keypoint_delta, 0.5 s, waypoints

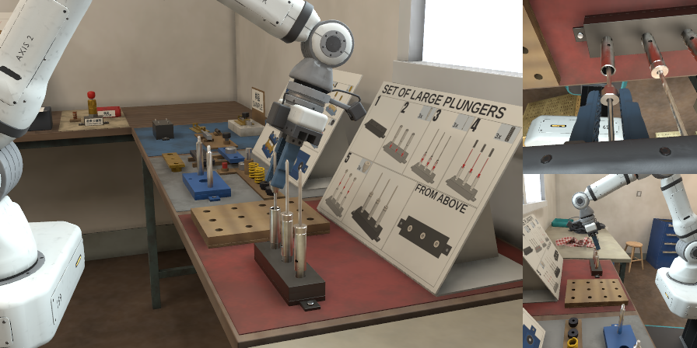R 20 249 899, -36 93 -11, 29 0 -96, 19. Camera 392, 0 26 97, 100 2 0

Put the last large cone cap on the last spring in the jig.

R499532500507501482496501518
